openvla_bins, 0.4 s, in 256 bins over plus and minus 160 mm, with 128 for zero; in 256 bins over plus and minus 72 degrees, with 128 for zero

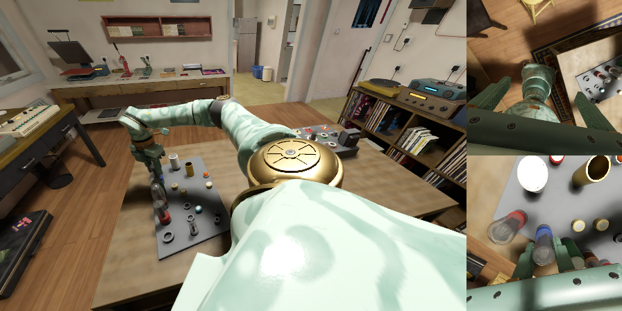R -303 56 661, 0 78 62, 93 23 -29, 31. L -345 119 123, 0 78 63, 31 -60 74, 110. Base. Head -72 39. Camera 545, 0 -78 -63

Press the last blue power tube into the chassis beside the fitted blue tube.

150 83 99 128 128 128 0 128 128 128 128 128 128 255 128 128 128 128 128
